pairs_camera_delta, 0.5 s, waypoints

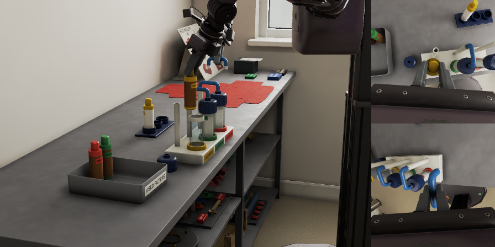R 113 -222 1999, -14 98 -12, 33 16 93, 11. L 16 -157 1659, -40 76 51, 55 -24 80, 21. Base. Camera 582, -1 -96 -27

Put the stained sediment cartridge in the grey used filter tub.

R: position x=-1 y=+0 z=-1 grip=-11 | L: position x=-135 y=+96 z=-95 rotation rx=-0.1 ry=-10.0 rz=-2.9 grip=-5 | base forward=+0 left=+0 turn_left=+0.0
